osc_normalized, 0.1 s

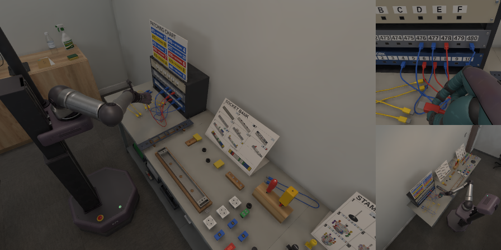R 516 75 965, 12 59 -80, 98 -20 0, 2, tips 16 34 124, 16 58 126, 7 45 63, -10 43 57, -22 42 51. Base. Camera 112 -1024 1842, 41 58 -70, 83 -56 2

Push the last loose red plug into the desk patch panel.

[0.043, 0.050, -0.005, 0.001, 0.002, -0.101, 1.00, 0.000, 0.007, -0.007, 0.000, -0.007, -0.006, 0.000, 0.000, 0.000, 0.000, 0.000, 0.000, 0.000, 0.000, 0.000, 0.000, 0.000, 0.000]
